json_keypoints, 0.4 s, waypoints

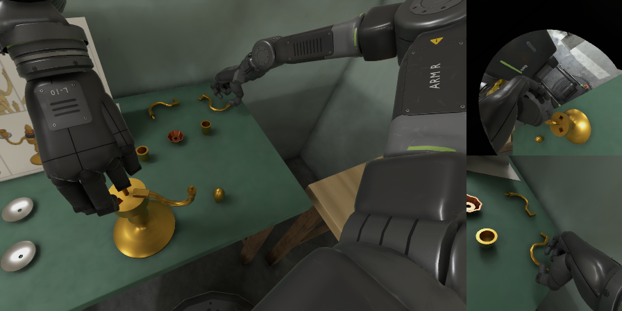R 566 -430 29, 0 0 -100, 96 27 0, 11, tips 17 28 107, 18 66 108, 6 43 74, -10 40 66, -22 39 60. L 333 -33 230, 0 0 -100, 98 -20 0, 20, tips 15 -29 125, 23 -65 126, 6 -64 125, -10 -40 66, -21 -39 59. Base. Head -39 45. Camera 135 -54 500, 42 -44 -79, -62 -78 10
{"right": {"points": [566.6, -430.0, 148.6, 551.2, -433.9, 28.7, 581.1, -425.4, 28.6], "thumb": [17.2, 28.3, 106.6], "index": [17.5, 65.5, 108.0], "middle": [6.3, 43.2, 73.9], "ring": [-9.9, 40.1, 66.4], "little": [-21.5, 38.9, 60.0]}, "left": {"points": [333.4, -32.6, 349.5, 352.9, -36.5, 229.5, 313.4, -28.6, 229.6], "thumb": [15.1, -29.3, 124.7], "index": [23.2, -64.8, 125.9], "middle": [6.2, -64.1, 124.9], "ring": [-10.0, -39.9, 66.1], "little": [-21.1, -39.4, 59.3]}, "base": [0.0, 0.0, 0.000], "head": [-0.681, 0.791]}

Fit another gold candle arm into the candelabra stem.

{"right": {"points": [566.6, -431.1, 124.3, 551.5, -435.0, 4.3, 581.7, -426.6, 4.3], "thumb": [17.2, 27.8, 106.7], "index": [17.5, 65.3, 108.0], "middle": [6.3, 43.2, 74.1], "ring": [-9.9, 40.1, 66.5], "little": [-21.3, 38.9, 60.1]}, "left": {"points": [333.5, -32.6, 349.5, 352.9, -36.5, 229.4, 313.5, -28.7, 229.5], "thumb": [15.2, -29.4, 124.7], "index": [23.1, -64.6, 125.2], "middle": [6.2, -63.5, 125.1], "ring": [-10.1, -39.8, 66.0], "little": [-20.8, -39.3, 59.3]}, "base": [0.2, 0.1, 0.000]}
